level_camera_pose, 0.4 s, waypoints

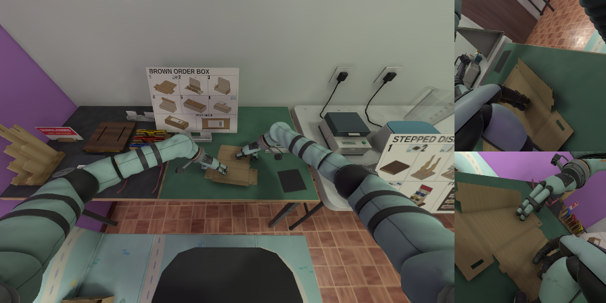R 84 610 397, -11 99 0, -99 -11 -3, 28, tips 13 11 90, 13 68 92, 5 37 62. L -60 598 333, 2 99 14, -99 -1 17, 81, tips 13 11 103, 18 -90 104, 4 -89 105. Base. Head 0 45. Camera 1340, 0 81 59, 100 0 0
R521652349489599500401489497028t500500500i500500500m500500500 L485649333502599514401499517081t500500500i500500500m500500500 B500500500 E500500

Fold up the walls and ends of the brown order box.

R518653350490599500401490497028m500500499 L484653333497599513402495518081i500499500m507501502
